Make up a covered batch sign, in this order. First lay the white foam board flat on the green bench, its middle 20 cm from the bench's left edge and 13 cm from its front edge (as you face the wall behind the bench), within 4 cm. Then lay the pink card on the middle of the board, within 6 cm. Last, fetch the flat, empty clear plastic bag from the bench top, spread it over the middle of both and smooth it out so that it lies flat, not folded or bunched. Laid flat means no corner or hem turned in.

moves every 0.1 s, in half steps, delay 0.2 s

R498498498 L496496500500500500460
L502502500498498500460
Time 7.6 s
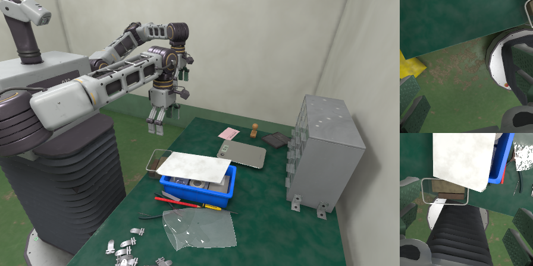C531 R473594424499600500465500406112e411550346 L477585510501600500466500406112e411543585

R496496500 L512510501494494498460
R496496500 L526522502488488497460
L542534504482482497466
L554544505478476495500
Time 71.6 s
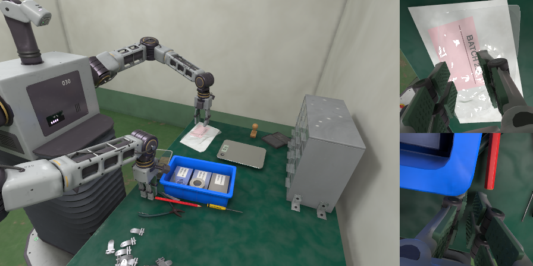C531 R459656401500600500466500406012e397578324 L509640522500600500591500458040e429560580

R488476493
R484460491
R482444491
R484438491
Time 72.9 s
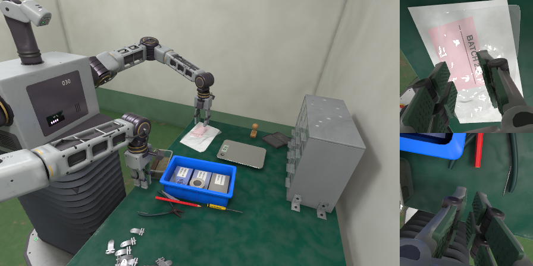C531 R455640400500600500466500406012e393572320 L509640522500600500591500458040e429560580

R485446485500500500540 L485460525500500500540e481518515
R481426481500500500540 L480446535500500500540
R475418475500500500540 L475440543500500500536
R476410471500500500540e469462482 L477432545
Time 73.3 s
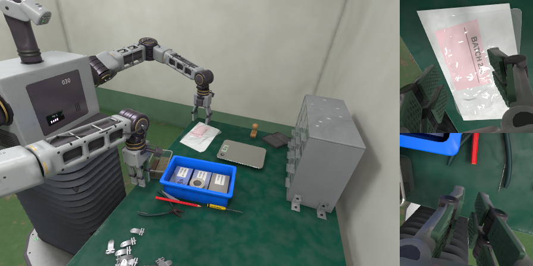C531 R453634398500600501466501406025e391568319 L508636525500600500591500458076e426562583

R474414468498500500540 L475432547
R474420472498500500535 L473434547
R479440479 L475436545
R487460485 L478440541
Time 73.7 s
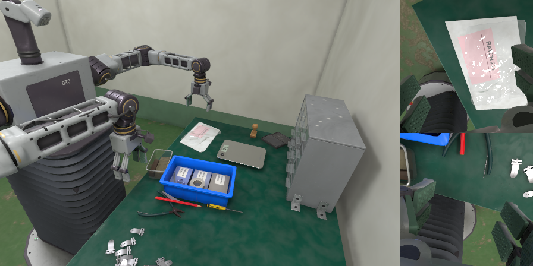C531 R448616393501600500466501406096e384562314 L503623535501600500591499458112e417574588

R492480492500500502500 L484454531
L489470519
L493484510
R498498500
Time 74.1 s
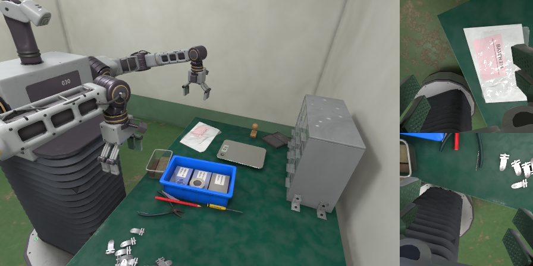C531 R445607390501600500466500406112e381559313 L499612543501600500591499458112e413582590

hold
hold
hold
hold
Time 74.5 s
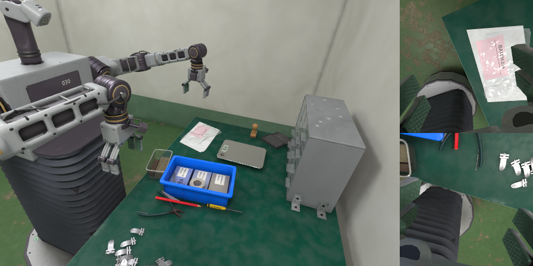C531 R446607390500600500466500406112e381559313 L499610544500600500591500458112e413582590

hold
hold
hold
hold
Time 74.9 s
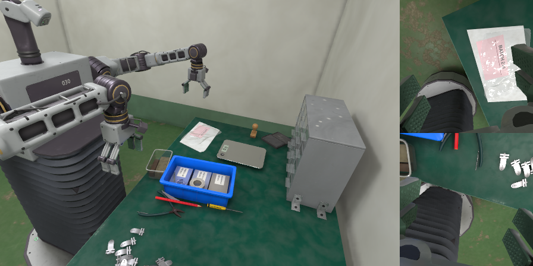C531 R446607390500600500466500406112e381559313 L498610544500600500591500458112e413582590

hold
hold
hold
hold
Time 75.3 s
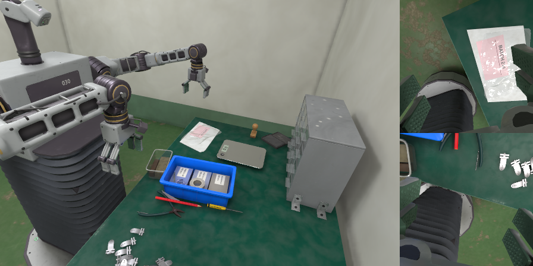C531 R446607390500600500466500406112e381559313 L498610544500600500591500458112e413582590

done
